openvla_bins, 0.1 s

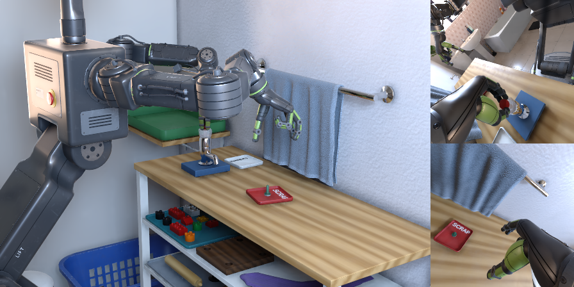R 159 -20 1730, -1 96 28, 96 -7 28, 93, tips 15 -7 124, 24 101 125, 7 101 126, -10 40 66, -22 39 60. L -34 -61 2111, 1 96 28, -4 -28 96, 16, tips 15 -31 124, 24 -61 125, 6 -62 125, -10 -43 56, -22 -42 51. Base. Camera 681, 0 -96 -28

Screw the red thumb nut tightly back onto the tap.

128 128 128 128 128 128 245 128 128 128 128 128 128 128 128 128 128 128 128 128 128 128 128 127 128 127 168 140 2 128 128 128 128 128 128 128 128 128 128 128 128 128 128 128 128 128 128
